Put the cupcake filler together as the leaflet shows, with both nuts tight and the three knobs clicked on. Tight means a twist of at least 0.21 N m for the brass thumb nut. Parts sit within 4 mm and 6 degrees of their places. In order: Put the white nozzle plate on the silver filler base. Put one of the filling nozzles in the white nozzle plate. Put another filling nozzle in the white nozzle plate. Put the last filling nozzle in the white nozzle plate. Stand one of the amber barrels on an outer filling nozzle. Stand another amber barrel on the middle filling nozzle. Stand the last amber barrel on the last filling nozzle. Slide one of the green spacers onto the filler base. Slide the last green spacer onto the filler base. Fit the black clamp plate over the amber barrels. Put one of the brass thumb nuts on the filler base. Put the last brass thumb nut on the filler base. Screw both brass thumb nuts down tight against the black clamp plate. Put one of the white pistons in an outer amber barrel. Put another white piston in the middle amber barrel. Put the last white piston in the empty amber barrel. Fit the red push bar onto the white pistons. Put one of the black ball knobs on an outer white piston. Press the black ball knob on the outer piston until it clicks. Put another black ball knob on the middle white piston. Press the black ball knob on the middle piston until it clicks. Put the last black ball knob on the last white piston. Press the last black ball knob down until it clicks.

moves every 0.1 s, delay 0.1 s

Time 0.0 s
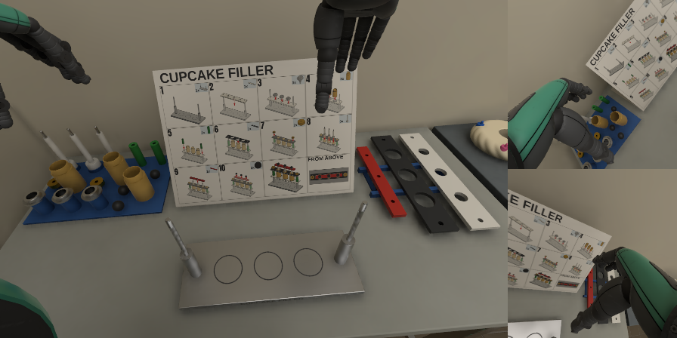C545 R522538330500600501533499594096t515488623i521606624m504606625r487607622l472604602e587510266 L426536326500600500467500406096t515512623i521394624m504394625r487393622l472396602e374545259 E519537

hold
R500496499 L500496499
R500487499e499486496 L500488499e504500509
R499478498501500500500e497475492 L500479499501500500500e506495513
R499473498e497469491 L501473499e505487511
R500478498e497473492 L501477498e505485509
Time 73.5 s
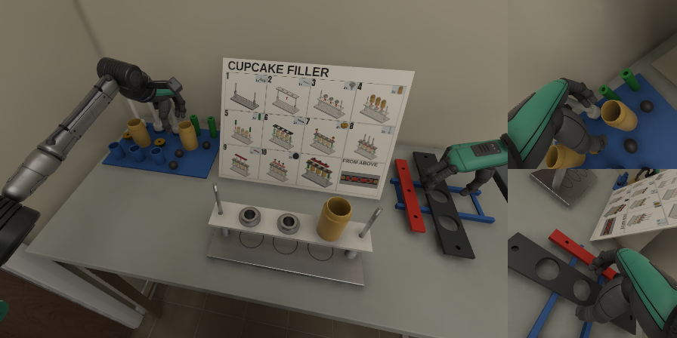C549 R610617337500600500402500521064t515507625i524586626m506586625r490540566l478539559e610549259 L438606392500600500480500402057t514489624i524418625m506418625r490460566l478461560e407572290 E511543

L501486500500501500500
L503485499500506500500
L505489498500511500500
L505493499500516500500
L505497499500518500500
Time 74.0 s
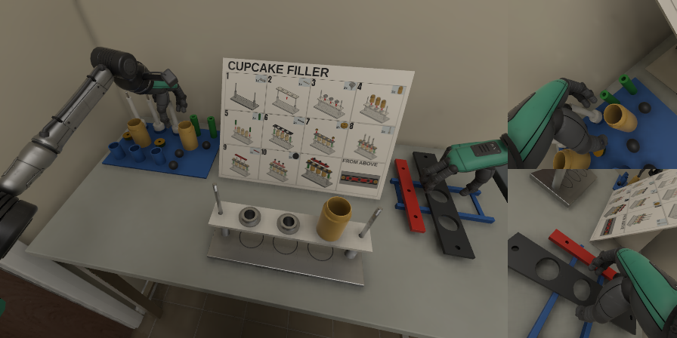C549 R610617337500600500402500521064t515507625i524586626m506586625r490540566l478539559e610549260 L440601392500600500470500405057t514489624i524418625m506418625r490460566l478461560e407570291 E511543

L505499499500519500500
L505500499500519500500
L505500499500519500500
L505501499500519500500
L505501499500519500500
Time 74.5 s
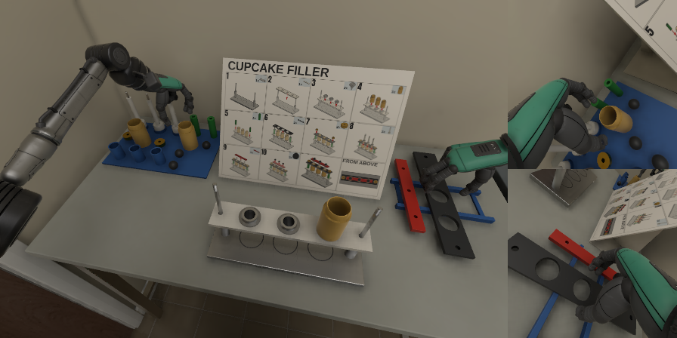C549 R610617337500600500402500521064t515507625i524586626m506586625r490540566l478539559e610549260 L443600392500600501438500421057t514489624i524418625m506418625r490460566l478461560e408568293 E511543

L504502499500519501500
L504504499500517501500
L505507499500515500500
L504511499499509500500
L502513499
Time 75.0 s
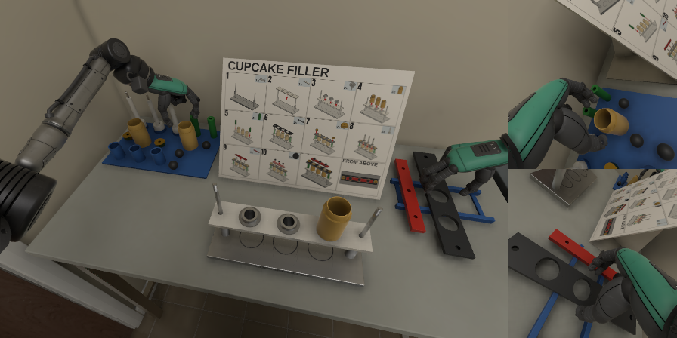C549 R610617337500600500402500521064t515507625i524586626m506586625r490540566l478539559e610549259 L445603391500600500417500444057t514489624i524418625m506418625r490460566l478461560e413566298 E511543

L501509499500500500500
hold
hold
hold
hold
L500506499
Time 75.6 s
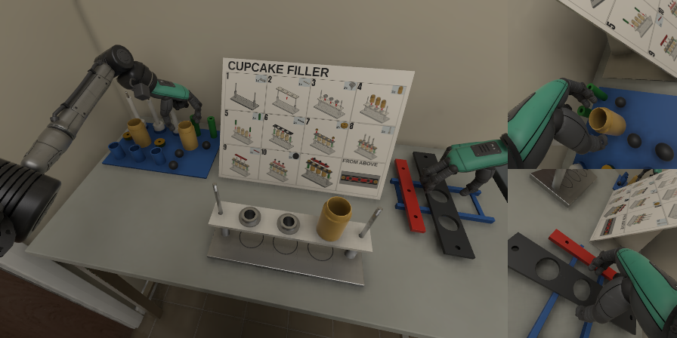C549 R610617337500600500402500521064t515507625i524586626m506586625r490540566l478539559e610549260 L446606391500600500417500444057t514489624i524418625m506418625r490460566l478461560e414566298 E511543

L500513498
L500517498
L500515499
L500508500
hold
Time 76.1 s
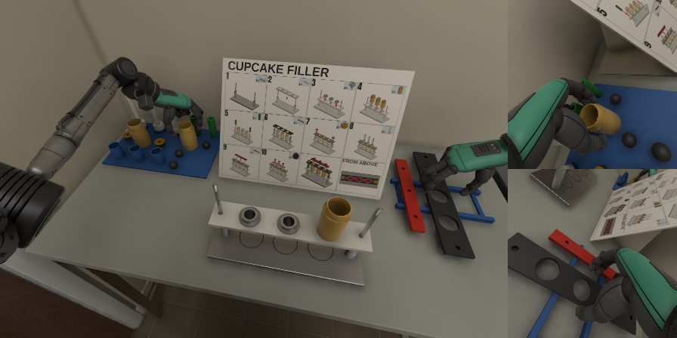C549 R610617337500600500402500521064t515507625i524586626m506586625r490540566l478539559e610549259 L446613390500600500417500444057t514489624i524418625m506418625r490460566l478461560e415568297 E511543

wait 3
Lt501494500i500505500m500506500
Lt501489500m500510500
Lt500495500i500505500m500505500
Lt500496500i500505500m500505500
Lt500500499i500501500m500501500
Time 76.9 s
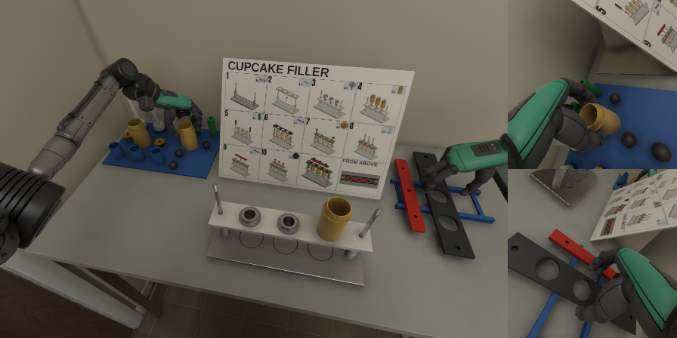C549 R610617337500600500402500521064t515507625i524586626m506586625r490540566l478539559e610549259 L446613390500600500417500444044t515483625i524423625m506424625r490460566l478461560e415568297 E511543

Lt500493499i499503500m500504499r500500499l501500499
L500500499t501486498i499505499m500506498r500500497l501500497
Lt501483497i499507499m500508498
L500496500r500500497l501500497
L500490500t501483497i499509499m500510498r500500497l501500497
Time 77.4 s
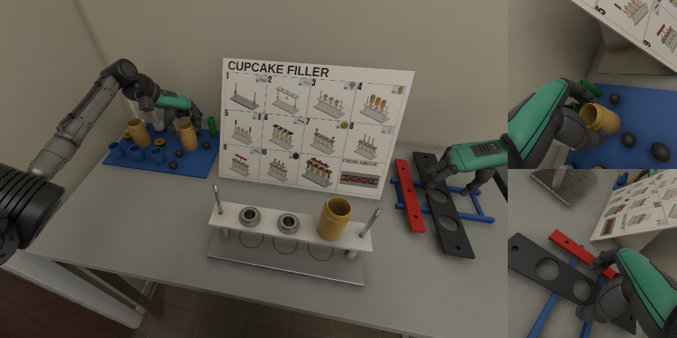C549 R610617337500600500402500521064t515507625i524586626m506586625r490540566l478539559e610549260 L446613390500600500417500444040t515481624i524425625m506426625r490460563l479461557e415569297 E511543

L501477499r500500497
L503464496r500500497l500500498
L509456489r500500497l500500498
L517456480e485495494
L524465470500502500500
